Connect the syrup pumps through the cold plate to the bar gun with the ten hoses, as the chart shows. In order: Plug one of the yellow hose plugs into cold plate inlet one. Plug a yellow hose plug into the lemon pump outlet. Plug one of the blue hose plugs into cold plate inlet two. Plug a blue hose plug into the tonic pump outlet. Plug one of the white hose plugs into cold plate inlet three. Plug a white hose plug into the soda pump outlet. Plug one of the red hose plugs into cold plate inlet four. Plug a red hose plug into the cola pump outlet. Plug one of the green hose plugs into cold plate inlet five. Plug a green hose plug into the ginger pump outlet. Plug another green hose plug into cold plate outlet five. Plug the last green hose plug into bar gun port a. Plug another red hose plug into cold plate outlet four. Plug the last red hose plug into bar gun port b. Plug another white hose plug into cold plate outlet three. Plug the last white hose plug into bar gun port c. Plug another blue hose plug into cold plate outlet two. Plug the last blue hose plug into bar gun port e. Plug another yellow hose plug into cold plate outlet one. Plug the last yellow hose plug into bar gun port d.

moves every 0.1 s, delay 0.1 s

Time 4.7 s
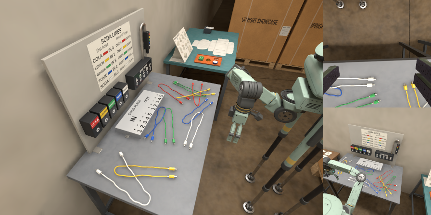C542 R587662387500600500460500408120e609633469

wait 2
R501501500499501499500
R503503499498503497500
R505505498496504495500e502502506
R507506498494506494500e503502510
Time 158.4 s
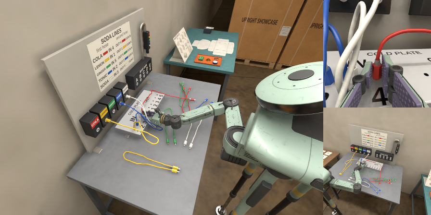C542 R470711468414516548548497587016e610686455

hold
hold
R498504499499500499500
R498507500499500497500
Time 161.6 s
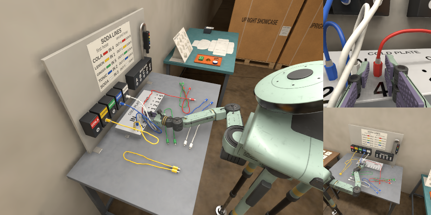C542 R472711466414514548548498587028e614692453

Re503536488
Re501535487
R503500498499500499504e503526489
R516498491496500493500e512494498
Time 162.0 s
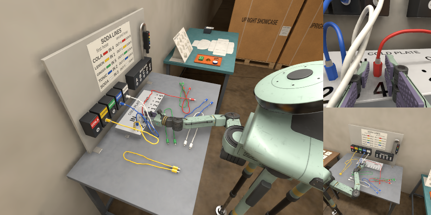C542 R472711466414514548549498587028e615707448

R530495484493501487500
R536494481489501479500
R535494481485501473500
R532491482483502471500e500401507
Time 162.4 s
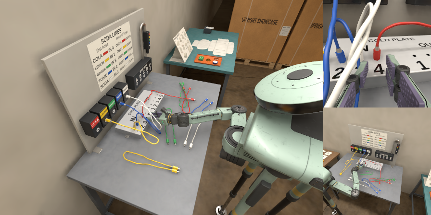C542 R484709460420538546549498587032e621693450

R531486482482503471500e494427501
R526482484481506478500e490460500
R518479488477516491500e491484502
R510476495475526503500e492493502
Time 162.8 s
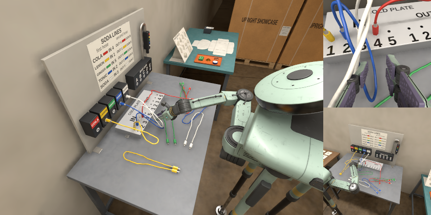C542 R496703453442573535555503584032e621664451

R507477502474531507500e494496502
R507479509475532508500e497497501
R510484515476532508500e501498499
R514490518478532507500
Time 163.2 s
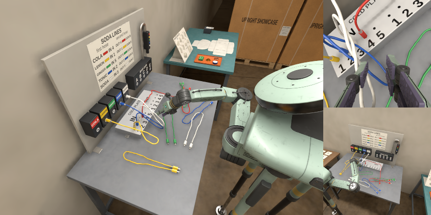C542 R500693456449580531584538539032e619662451

R516493520478533507500
R516496519479533507500
R516498521479534506500e505501498
R516499521480534506500e506498497
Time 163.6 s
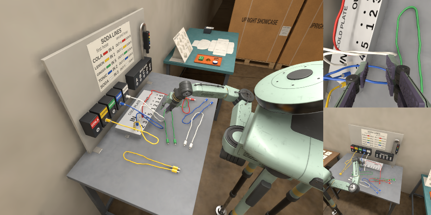C542 R507691464455585528585550483032e621663451

R517500521481535506500e505498497
R517500520482535505500e504499498
R517500520482536505500e503497498
R517500520482536505500e502496498
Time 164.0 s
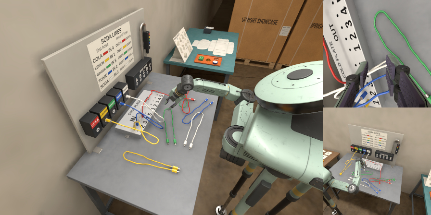C542 R513691472461589525563546437032e623663450

R517500520483536504500e503496498
R516500521484536504500e502494498
R516500521485537503500
R516500520485537503500
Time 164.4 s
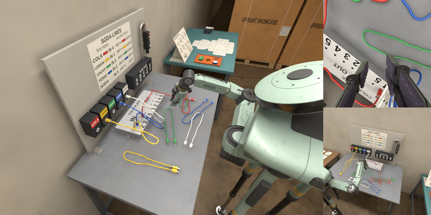C542 R520691480468592522518528406032e625661449

R516500520486538503500e500494499
R517501521486538503500e501492498
R517500521487538502500e498491499
R517500520488538502500e498492499
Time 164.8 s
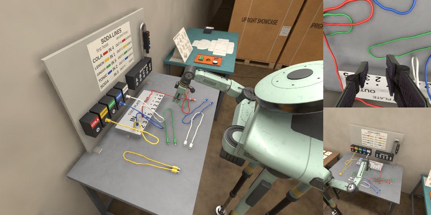C542 R527691489474595517464507407032e624659448

R516500519489538501500e496492500
R517500520490539501500e496491500
R516500520490538501500e495491500
R517500521491539500500e494491500
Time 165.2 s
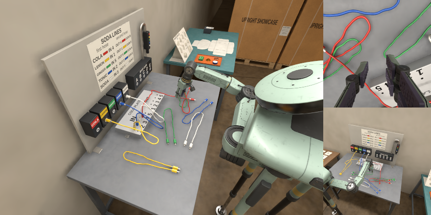C542 R534691497481597514420493441032e623655448

R516500520492539500500e493492501
R516500520492539500500e493492501
R517500520493540499500e490490502
R517500521493540498524e489492502
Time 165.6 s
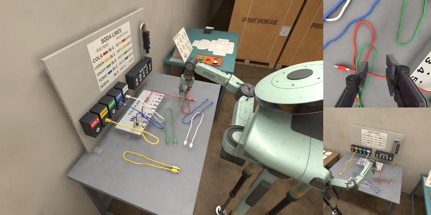C542 R542691507490599509401489502032e619651449

R516500520494539498500e489494502
R516500520495539498500e488494502
R517500520497540497500e488494502
R517500520497540497500e486495503
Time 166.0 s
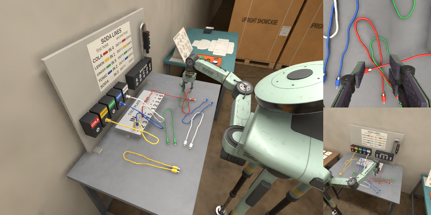C542 R548691515496600506414493551047e615649450

R516501520498540497500e485496504
R516503521498540496500e483499504
R516505520499540496500e482501506
R514509518499539496500e483502504
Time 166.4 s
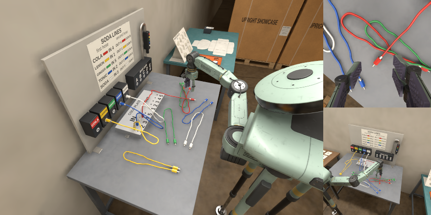C542 R555692523503600502457500590056e609647451

R511515513500539495500
R508521509501536495500
R505528505501528496500
R502528503501518497500
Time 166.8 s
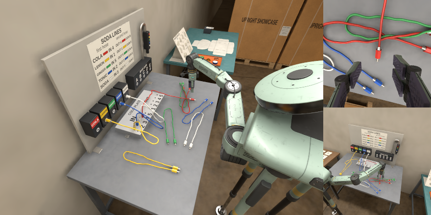C542 R560699528509600498509501600056e602650454

R500523501501509498500
R500513500
R501506500
hold
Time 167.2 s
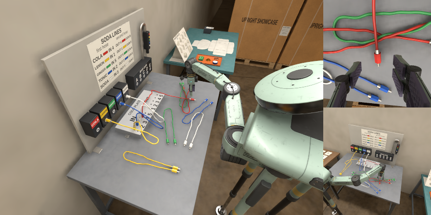C542 R560707529512599498522500598056e602654455

hold
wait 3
R500499500
hold
hold
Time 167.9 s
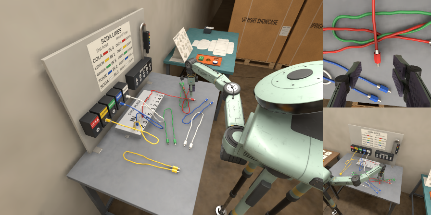C542 R560707529511599498521500598056e602654455

hold
R500506500500499502476
R500513500500497503500e509504498
R500521500501496505500e515508498
R500525500501495507500e518512498
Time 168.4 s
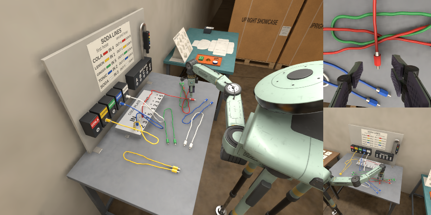C542 R560710529509600498518500598047e604655455

R501525500501496506500
R500520500501497504500
R499515500
R500512500
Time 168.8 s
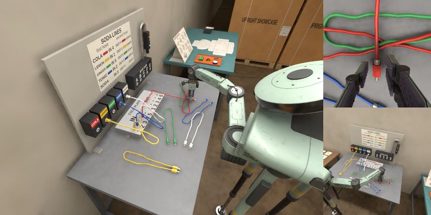C542 R560721529501600500513500599032e610661454

R501509500
R501506500
R500503500
hold
